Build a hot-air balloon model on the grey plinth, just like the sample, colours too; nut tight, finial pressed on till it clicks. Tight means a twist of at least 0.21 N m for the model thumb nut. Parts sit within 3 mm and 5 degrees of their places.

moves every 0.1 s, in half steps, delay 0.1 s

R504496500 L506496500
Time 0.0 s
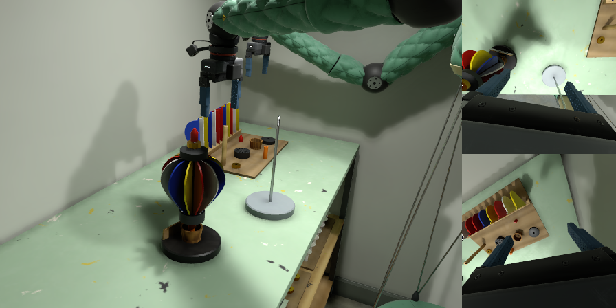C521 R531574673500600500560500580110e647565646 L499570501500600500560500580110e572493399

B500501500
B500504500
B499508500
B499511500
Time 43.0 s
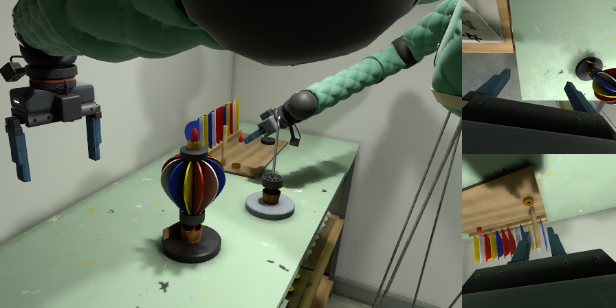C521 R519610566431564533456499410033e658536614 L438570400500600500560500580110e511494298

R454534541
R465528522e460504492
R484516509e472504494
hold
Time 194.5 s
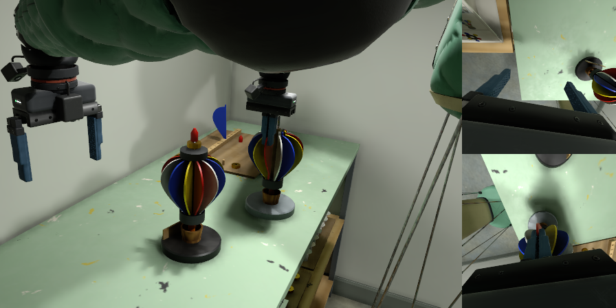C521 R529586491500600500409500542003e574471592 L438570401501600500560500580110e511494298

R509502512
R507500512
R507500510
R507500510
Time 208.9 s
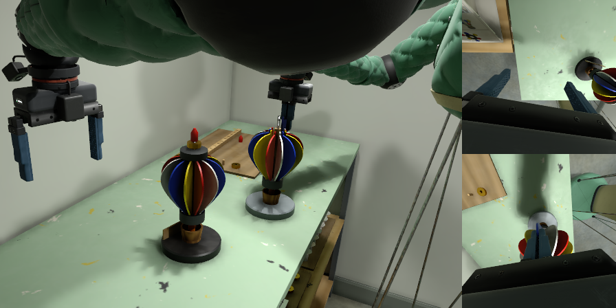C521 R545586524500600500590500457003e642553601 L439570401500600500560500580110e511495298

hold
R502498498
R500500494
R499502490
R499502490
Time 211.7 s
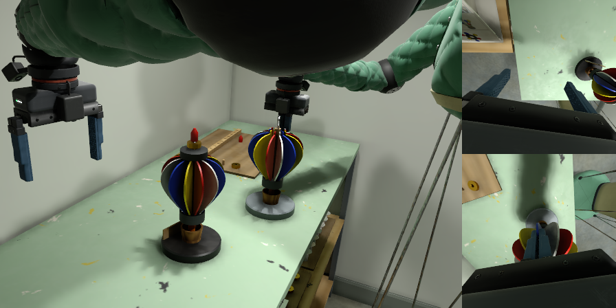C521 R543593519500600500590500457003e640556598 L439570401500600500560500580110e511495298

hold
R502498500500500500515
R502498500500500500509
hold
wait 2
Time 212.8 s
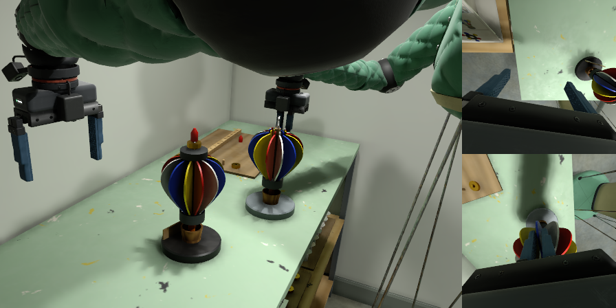C521 R543591519500600500590500457012e639555598 L439570401500600500560500580110e511495298

R503450512500500502504
R503466528
R507488556500500500505e519472527
R509504588
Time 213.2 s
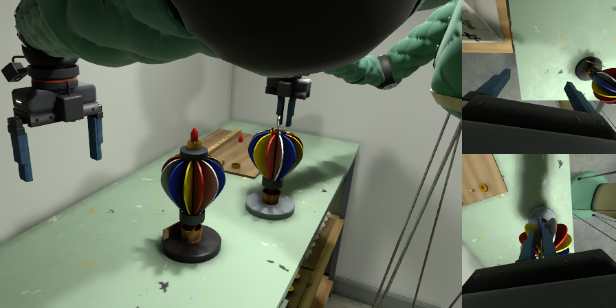C521 R543582522499600500590501457016e639552600 L439570401501600500560500580110e511495298

R510516614500498500505
R509520626
R509520626500498500505e556464533
R509522624500498500500e552464529
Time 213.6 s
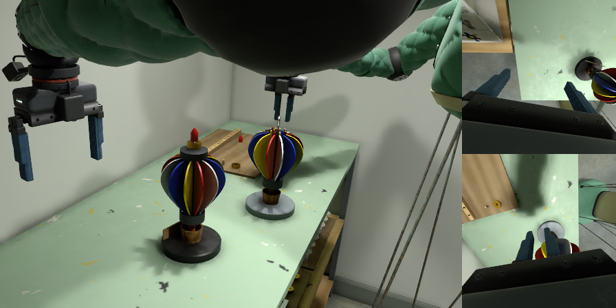C521 R544585543500600500591500458022e651545608 L439570401500600500560500580110e511495298

R509524628500498500506e549466525
R507524626500498500500e543470522
R507524626500498500508
R507528624500496502500
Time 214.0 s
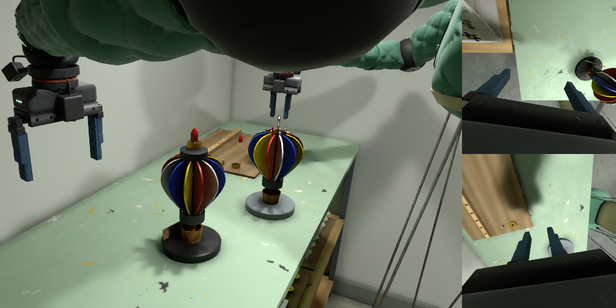C521 R545590570500600500591500459033e663538614 L439570401500600500560500580110e511495298

R507532624502496502510
R507536624502496500500
R505538624500496500508e504486508
R505542622e498488506
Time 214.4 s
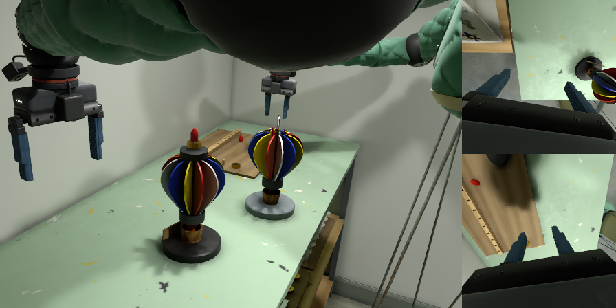C521 R545597595500600500592500462051e670534617 L439570401500600500560500580110e511495298

R504544620502498502508
R506546618502496500500
R506548618502496500507
R506548616
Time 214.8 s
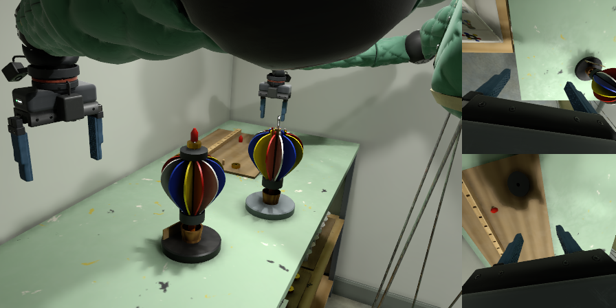C521 R546607621500600500593499464067e671532618 L439570401500600500560500580110e511495298

R507546602500498502503
R506544580e468508496
R505544548
R501548522
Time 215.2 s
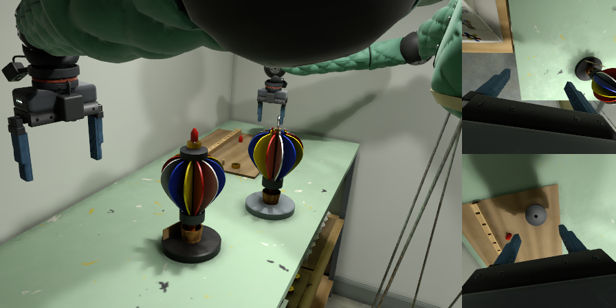C521 R546617642500600499594500466077e668533617 L439570401500600500560500580110e511495298

R502540504
hold
R502502500
R502498500
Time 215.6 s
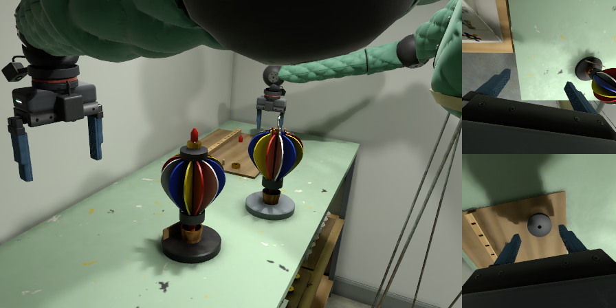C521 R547625645500600499594500466077e666535616 L439570401501600500560500580110e511494298

hold
hold
R502514498
R502530496
R504540496
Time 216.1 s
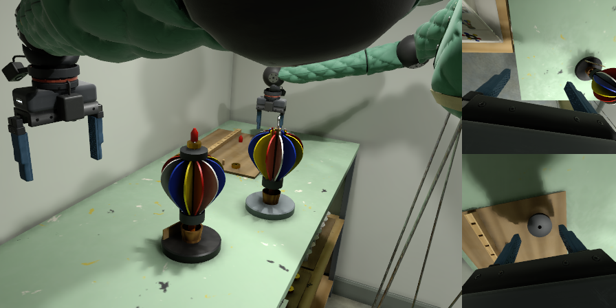C521 R546626645500600500594500466077e666536615 L439570401500600500560500580110e511495298

R504540500
R504538500
R502534500
R502520500
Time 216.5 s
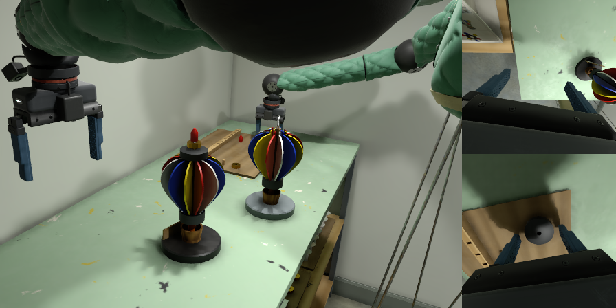C521 R547635644500600500594500466077e663541613 L439570401500600500560500580110e511495298

hold
hold
R504496500500500500460
R504496500500500500460
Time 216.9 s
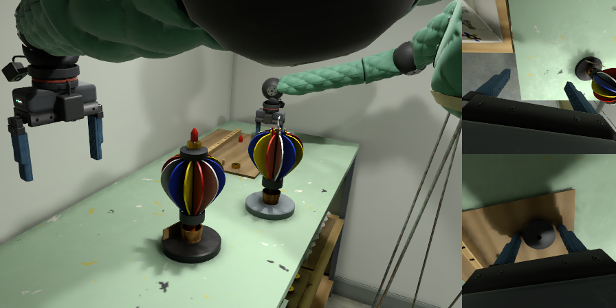C521 R546637644500600500594500466077e663541612 L439570401500600500560500580110e511495298

R502498502500500500460
R502498502500500500460
R502498500500500500490
R502498500500500500490
R502498500500500500490
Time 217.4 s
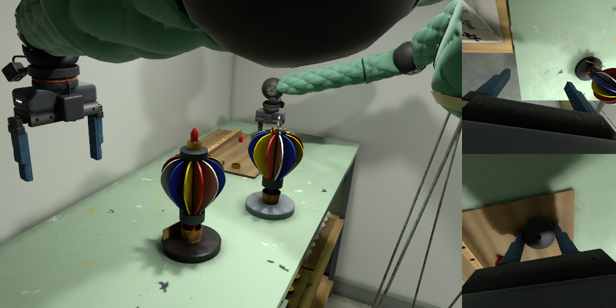C521 R546637644500600500594500466059e663541612 L439570401500600500560500580110e511495298

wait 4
R504470500e492486508
R504444496
R501434476500496500500
R499442446500492500500
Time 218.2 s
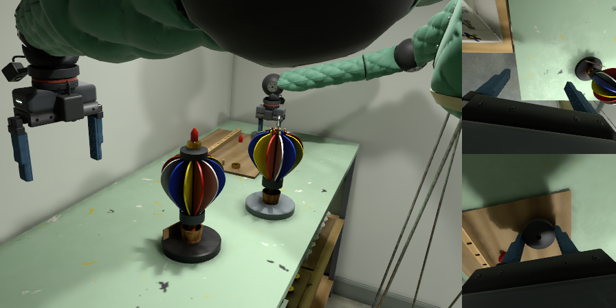C521 R547632644500600500594500466059e664538614 L439570401501600500560500580110e511495298

R498438418500488500500
R494436396498486500500
R494436384498484500500e500492504
R496438382500484500500e494492504
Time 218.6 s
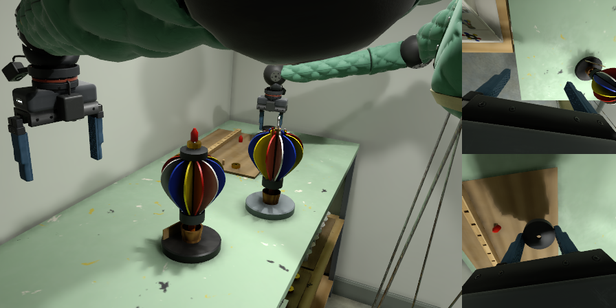C521 R546619628500600500596500473059e669535616 L439570401500600500560500580110e511495298

R493438378500484500500e486496501
R491440378498486500500e478504497
R492442380498486500500e472506498
R493442376498486500500e466508496
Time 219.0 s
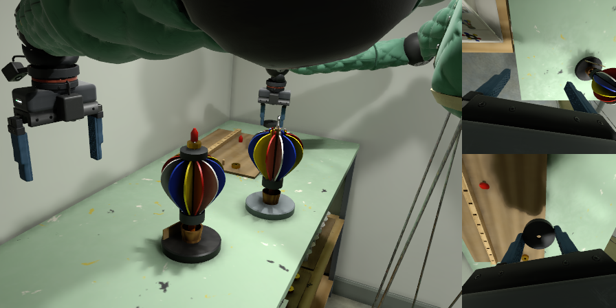C521 R544607604500600501599500484059e669534617 L439570401500600500560500580110e511495298

R494444380498486498500
R491442378498486498500
R492444380500486500500
R492444380500486500500e439512489
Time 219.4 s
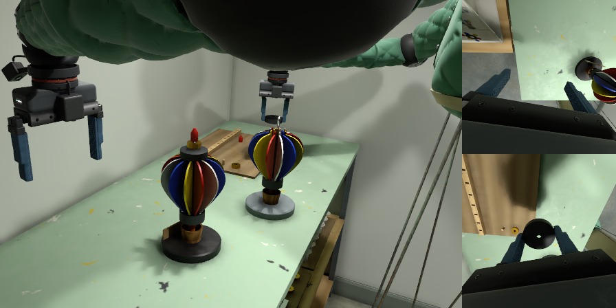C521 R542595578500600500600500494059e663535616 L439570401500600500560500580110e511495298

R494444380498486500500e433512486
R494442380498486500500e427514482
R494442382500486500500e421516478
R494440380500486500500e410514473
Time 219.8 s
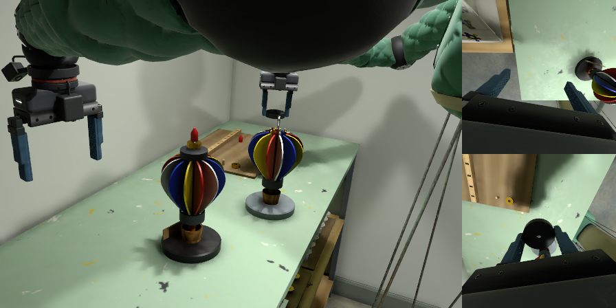C521 R540584554500600500600500504059e652538613 L439570401500600500560500580110e511495298

R494442380498486500500e408514469
R494444384498488500500e406508467
R495454406500490500500e415488481
R499466438500492500500e432468496
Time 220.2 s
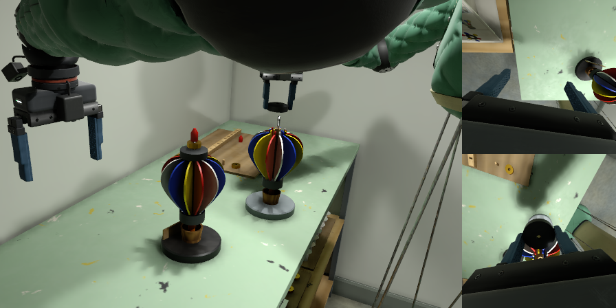C521 R538572529500600500599500514059e634540608 L439570401501600500560500580110e511495298

R500480468e456464506
R503490486498498500500e474470507
hold
hold
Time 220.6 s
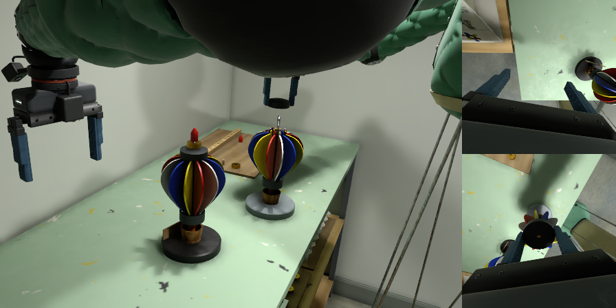C521 R537568520500600500598500517059e626533609 L439570401501600500560500580110e511495298

hold
hold
hold
hold
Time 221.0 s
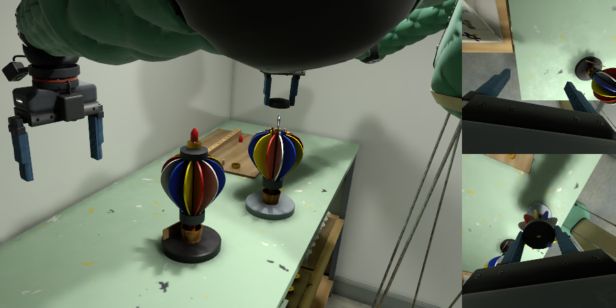C521 R538568520500600500598500518059e625533609 L439570401500600500560500580110e511495298

hold
R503498480
R502498456
R501500442e450512471
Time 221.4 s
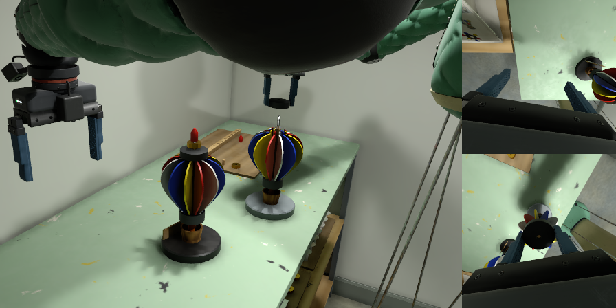C521 R537568518500600499598500517059e624533608 L439570401500600500560500580110e511495298

R499502444e449494479
R500508462e462484492
R503516484e480484499
R506520498e494494500
